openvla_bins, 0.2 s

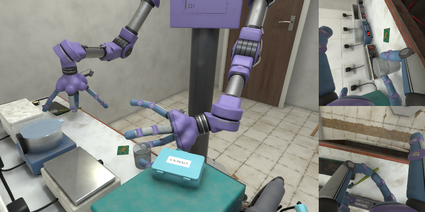R -387 13 1002, -6 85 52, 20 52 -83, 1, tips 0 -10 163, 135 0 167, 0 11 163, -132 0 169. L -59 116 660, -94 31 10, 20 29 94, 161, tips 0 46 175, 135 0 163, 0 -135 163, -54 0 179. Camera 1231, -2 -90 -43

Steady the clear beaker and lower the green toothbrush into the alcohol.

127 129 128 130 104 117 0 128 128 128 128 128 128 128 128 128 128 128 128 128 128 128 128 128 128 208 128 128 128 128 128 128 128 128 128 128 128 128
